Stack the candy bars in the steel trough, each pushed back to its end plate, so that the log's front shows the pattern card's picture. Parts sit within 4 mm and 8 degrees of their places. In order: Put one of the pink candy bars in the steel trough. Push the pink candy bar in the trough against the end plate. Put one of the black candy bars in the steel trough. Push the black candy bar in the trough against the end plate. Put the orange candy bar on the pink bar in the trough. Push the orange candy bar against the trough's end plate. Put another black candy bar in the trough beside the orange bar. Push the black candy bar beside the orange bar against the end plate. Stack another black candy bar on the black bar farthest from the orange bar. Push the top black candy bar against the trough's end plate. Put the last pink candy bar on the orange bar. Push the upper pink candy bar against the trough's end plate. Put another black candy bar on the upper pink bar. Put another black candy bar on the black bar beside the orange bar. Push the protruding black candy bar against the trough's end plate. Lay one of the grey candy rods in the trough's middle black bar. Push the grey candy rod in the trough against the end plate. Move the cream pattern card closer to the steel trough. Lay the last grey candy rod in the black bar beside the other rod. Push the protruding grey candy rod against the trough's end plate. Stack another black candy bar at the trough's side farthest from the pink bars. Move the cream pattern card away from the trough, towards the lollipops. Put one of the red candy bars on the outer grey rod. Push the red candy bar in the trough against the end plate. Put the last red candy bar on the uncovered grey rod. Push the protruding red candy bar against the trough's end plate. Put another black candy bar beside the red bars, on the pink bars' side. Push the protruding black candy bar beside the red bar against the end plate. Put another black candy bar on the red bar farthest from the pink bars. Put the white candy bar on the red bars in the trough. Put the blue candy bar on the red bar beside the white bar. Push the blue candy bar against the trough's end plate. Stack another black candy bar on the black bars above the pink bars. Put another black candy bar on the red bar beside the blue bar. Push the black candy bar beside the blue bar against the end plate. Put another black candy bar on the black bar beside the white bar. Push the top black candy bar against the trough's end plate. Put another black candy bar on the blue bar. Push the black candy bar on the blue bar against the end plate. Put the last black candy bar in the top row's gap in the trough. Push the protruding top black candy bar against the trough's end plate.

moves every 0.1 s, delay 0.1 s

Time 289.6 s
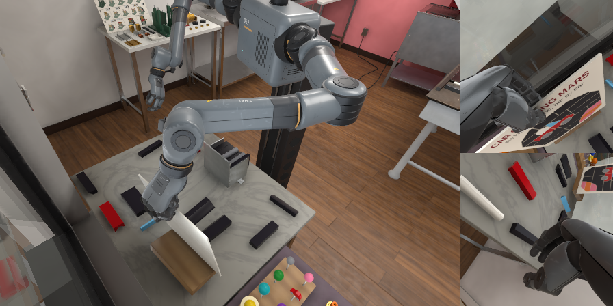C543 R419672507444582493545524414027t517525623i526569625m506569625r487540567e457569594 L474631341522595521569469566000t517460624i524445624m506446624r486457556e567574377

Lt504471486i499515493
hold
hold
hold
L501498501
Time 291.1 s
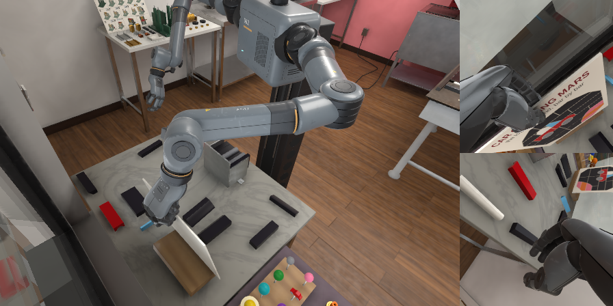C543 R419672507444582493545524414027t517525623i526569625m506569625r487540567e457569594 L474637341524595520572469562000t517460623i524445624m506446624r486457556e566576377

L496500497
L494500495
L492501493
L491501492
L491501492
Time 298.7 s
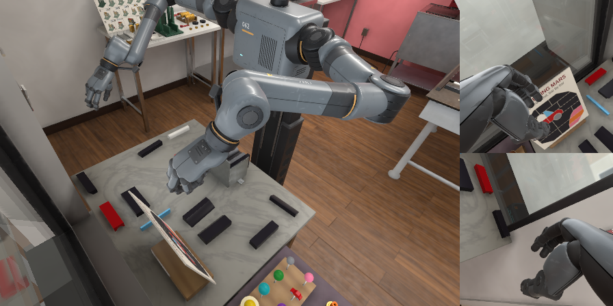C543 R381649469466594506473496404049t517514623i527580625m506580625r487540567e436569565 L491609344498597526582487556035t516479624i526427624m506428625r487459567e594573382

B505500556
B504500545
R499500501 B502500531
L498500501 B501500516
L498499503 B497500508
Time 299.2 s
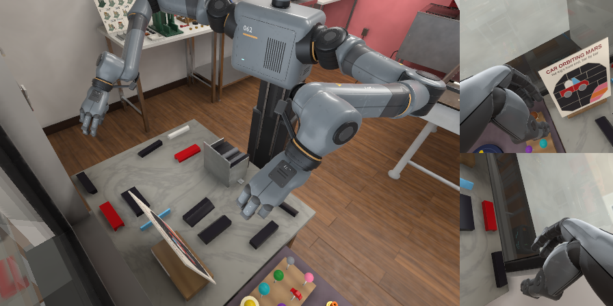C543 R391649433466594499492496400049t517514623i527580625m506580625r487540567e425569539 L523610333493597525569487571035t516479624i526427624m506428625r487459567e617573390

R498500504 L497498503e498496499 B488500517
R500500503 L500498502 B477499535
R504497502 B468499553
R508494501 L510498503 B462498562
B460498564
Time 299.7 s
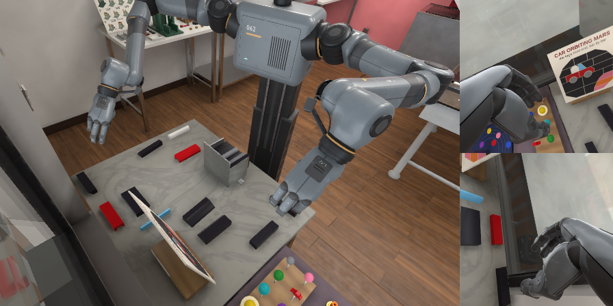C543 R402650425467594495502496400049t517514623i527580625m506580625r487540567e427569533 L543610339491597524561486578035t516479624i526427624m506428625r487459567e633573405

R502499500 B462498561
B468498550
R494503500 B477499535
R495503499 L494501497 B488500515
R495503498 L495502496
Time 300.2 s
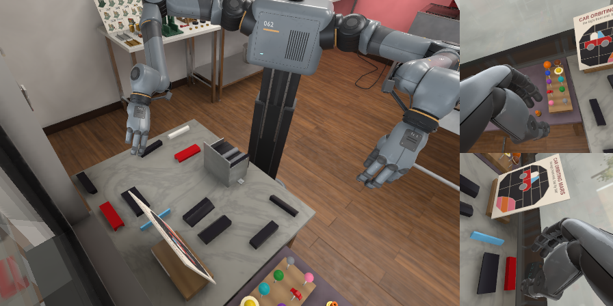C543 R434648412468594488523496403049t517514623i527580625m506580625r487540567e434569522 L590609359485597521544487589035t516479624i526427624m506428625r487459567e662572441

R497503497
hold
hold
hold
hold
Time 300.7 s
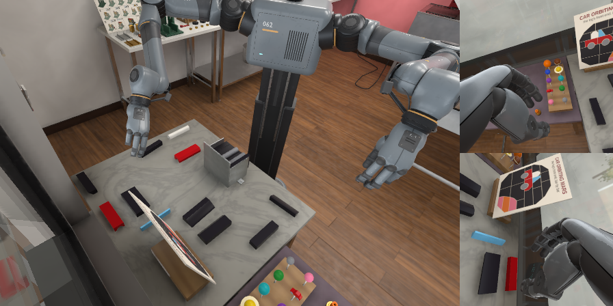C543 R432650412468594489523496403049t517514623i527580625m506580625r487540567e434569523 L589610358486597522544487589035t516479624i526427624m506428625r487459567e661573441

hold
hold
L499501498
hold
R500501501 L500501501
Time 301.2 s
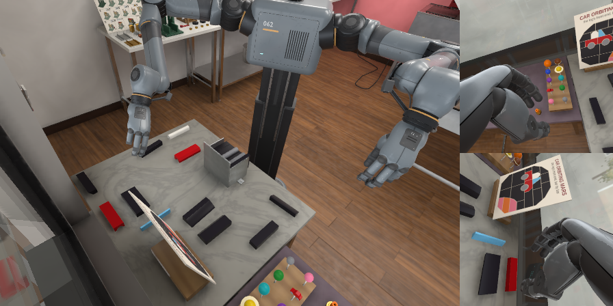C543 R433649412468594488523496403049t517514623i527580625m506580625r487540567e434569523 L589609358486597521543487589035t516479624i526427624m506428625r487459567e662573441

R501505501e500506500 L501505502e500506500
R501511500e500512500 L501511501e500512500
R500517500e500518500 L500517500e500518500
R499522499e500521500 L499522499e500520500
R500527500e500524499 L499527499e500522500
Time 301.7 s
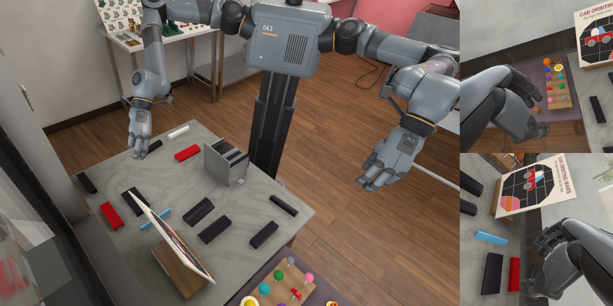C543 R433654413468594488523496403049t517514623i527580625m506580625r487540567e434574523 L590614359486597521543487589035t516479624i526427624m506428625r487459567e662577441

R501525500e500524499 L500525500e500523500
R500523500e500523500 L501522501e500523500
R500521500e500522500 L501520501e500522500
R501522501e500522500 L500522500e500522500
R500520501e500520501 L500521500e500521500
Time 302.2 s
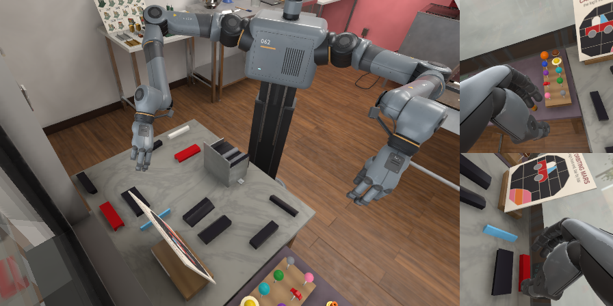C543 R433668412468594488524496403049t517514623i527580625m506580625r487540567e434587523 L590628358486597521543487589035t516479624i526427624m506428625r487459567e662590441

R500520500e500520500 L500520500e500520500
R500520500e500520500 L500520500e500520500
R500520500e500520500 L500520500e500520500
R500519500e500520500 L500519500e500520500
R500518500e500519500 L500518500e500519500
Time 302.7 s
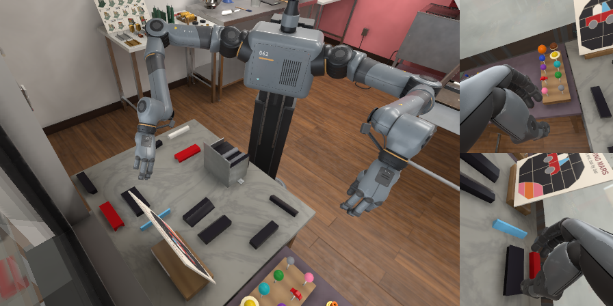C543 R433679412468594488523496403049t517514623i527580625m506580625r487540567e434599523 L589639358486597521543487589035t516479624i526427624m506428625r487459567e662602441

R500519501e500519500 L500519501e500519500
R500519501e500518500 L500519501e500519500
R500517500e500517500 L500517500e500517500
R500516500e500517500 L500517500e500517500
R500515500e500516500 L500515500e500516500
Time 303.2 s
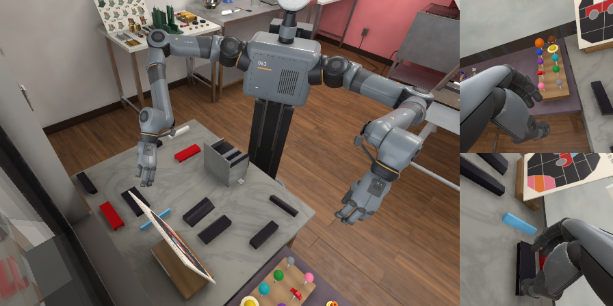C543 R433690413468594488523496403049t517514623i527580625m506580625r487540567e434609523 L589650358486597521543487589035t516479624i526427624m506428625r487459567e662612441

R501511500e500513501 L500510500e499513500
Re500507501 L500504500e499508501
hold
hold
hold
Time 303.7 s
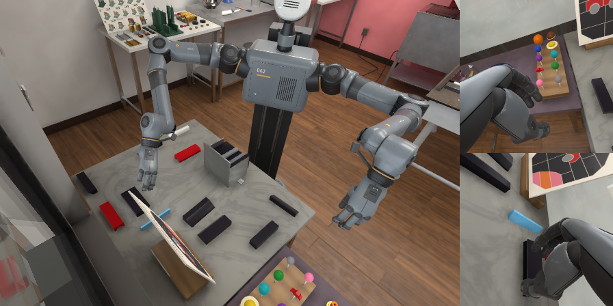C543 R433694412468594488524496403049t517514623i527580625m506580625r487540567e434614523 L589654358486597521543487589035t516479624i526427624m506428625r487459567e662618441

hold
R492500494500504499500
R484499488501508497500
R481499486501511496500
R480500485501513496500
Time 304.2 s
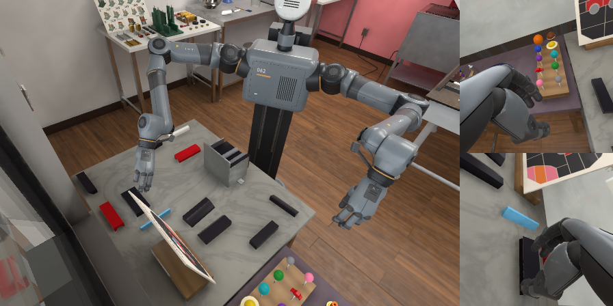C543 R430694410469595491517496402049t517514623i527580625m506580625r487540567e434615521 L589654358486597521543487589035t516479624i526427624m506428625r487459567e662617441

R479501485501515495500
R478501486501517495500
R479500486500517495500
R479500486499517494500
R480501488499518494500
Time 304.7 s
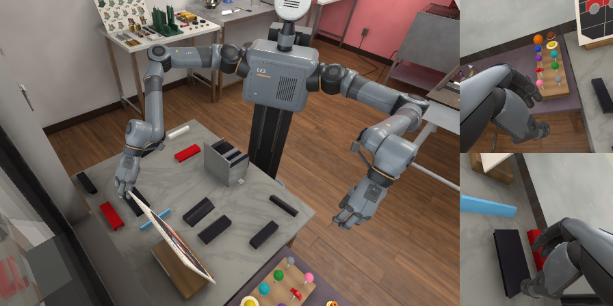C543 R418694402477597500488497401049t517514623i527580625m506580625r487540567e435619511 L589654358486597521543487589035t516479624i526427624m506428625r487459567e662617441

R480502489499518495500
R480501489499518495500
R480501489499517495500
R480501489498517495500
R481501490497517495500
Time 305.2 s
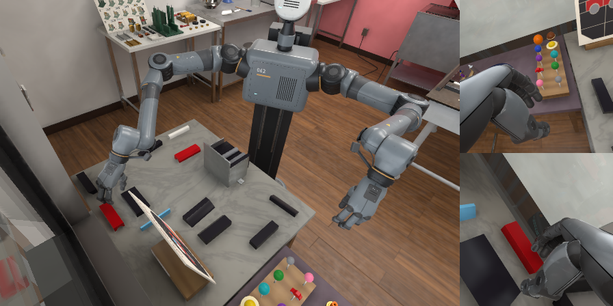C543 R407695396490599504455499411049t517514623i527580625m506580625r487540567e438624502 L589654358486597521543487589035t516479624i526427624m506428625r487459567e662617441

R483501491497517496500
R485501492497515496500e507505484
R488501494497513497500e506502488
R492501497498510498500
R496500498499505499500
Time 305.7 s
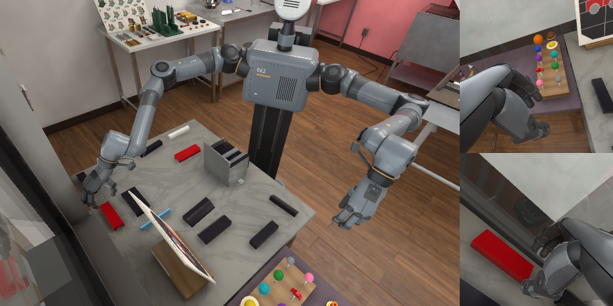C543 R399696391499600501430500428049t517514623i527580625m506580625r487540567e441627494 L589654358486597521543487589035t516479624i526427624m506428625r487459567e662617441

hold
hold
hold
R500509501
R501518501
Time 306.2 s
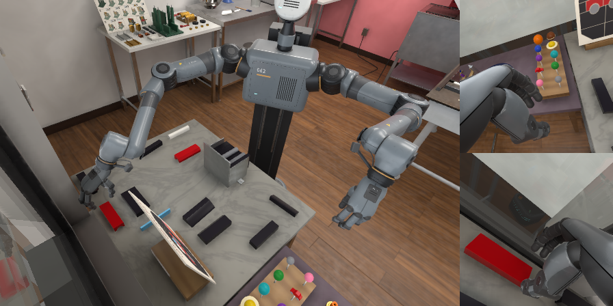C543 R398696391500600500427500431049t517514623i527580625m506580625r487540567e442628492 L589654358486597521543487589035t516479624i526427624m506428625r487459567e662617441

R501522501
R500521501t500504500i500497500m500497500
R500517501t500506500i500495500m500495500
R500512501500500501500i499495500m500495500
R500506500t500504500i499494500m500495500
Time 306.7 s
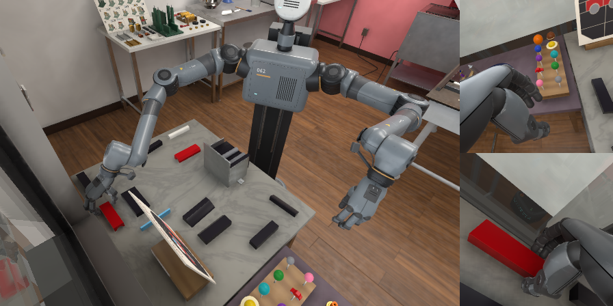C543 R398707391500600500427500431042t517518623i526576625m506576625r487540567e444633491 L589654358486597521543487589035t516479624i526427624m506428625r487459567e662617441

Rt500504500i499494500m500495500
Ri499494500m500495500
Rt500504500i499494500m500495500
Rt500501500i500498500m500499500
Rt501512498i500494498m500496498r500500499
Rt502523494i499489496m500491496r500500497
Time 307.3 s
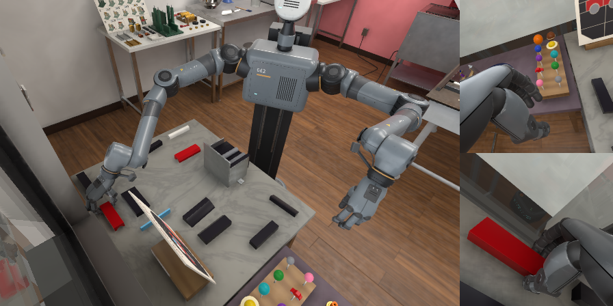C543 R398708391499600500427500431033t517520624i526570625m506570625r487540567e444634490 L589654358486597521543487589035t516479624i526427624m506428625r487459567e662617441

Rt503531490i499485495m500487495
Ri499485496r500500497
Ri499484496m500486496r500500497
Rm500486495r500500497
Ri499483495r500500497
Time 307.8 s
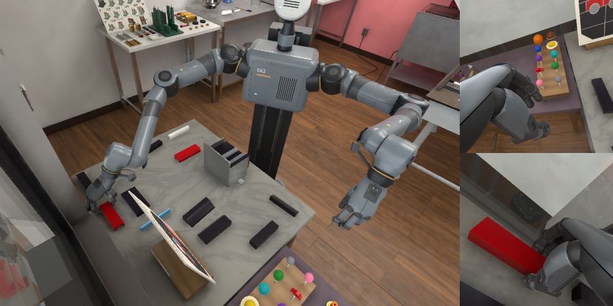C543 R398708391499600500427500431030t516523623i526570625m506570624r487540562e444634490 L589654358486597521543487589035t516479624i526427624m506428625r487459567e662617441

R500497500
R500487501r500501497
R500477501500499500500
R501477502500494500500
R503482504500489500500t504529491r500501498
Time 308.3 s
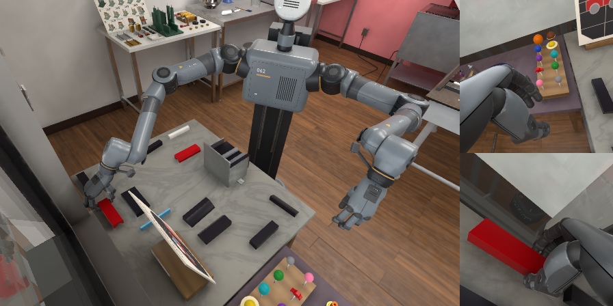C543 R398702391499600500429499430030t516523623i526569625m506570624r487541558e443631492 L589654358486597521543487589035t516479624i526427624m506428625r487459567e662617441

R504484505500485500500
R507485506500482499500e492486512
R510485506500481499500e494485515
R512485507500481500500e494488514
R515486508500481500500e494489513 L501500501
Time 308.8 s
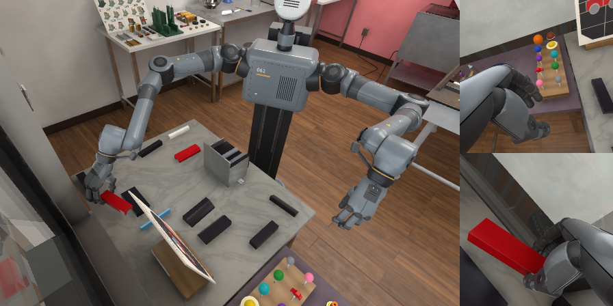C543 R402693394499600500454500411030t516523623i526569625m506570624r487542557e439624499 L589654358486597521543487589035t516479624i526427624m506428625r487459567e662617441

R517486508500482500500
R518485508500481500500
R519486508500481499500
R521487509500481499500
R522488509500481500500
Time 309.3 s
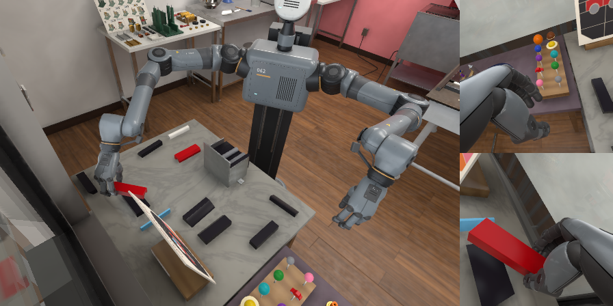C543 R411686398499600500489499401030t516523623i526569625m506570624r487542557e436619506 L589654358486597521543487589035t516479624i526427624m506428625r487459567e662617441

R523487509500481500500
R524487509501481499500
R525488510501481499500
R526489510500481499500
R526490511500481500500
